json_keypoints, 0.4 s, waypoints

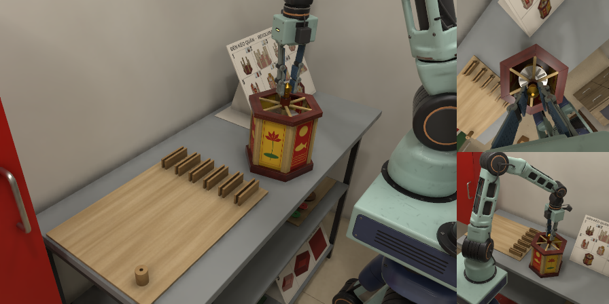R 428 -148 1064, -1 1 -100, -46 -89 -1, 26. Base. Camera -48 745 1501, 50 -67 -55, -79 -61 4
{"arm": {"points": [429.1, -149.4, 1183.6, 438.7, -127.1, 1063.9, 417.6, -168.1, 1063.4]}, "base": [0.0, 0.0, 0.000]}

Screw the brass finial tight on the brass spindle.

{"arm": {"points": [430.6, -150.3, 1183.7, 440.3, -131.7, 1063.8, 419.3, -165.9, 1063.5]}, "base": [-0.2, -0.1, 0.000]}
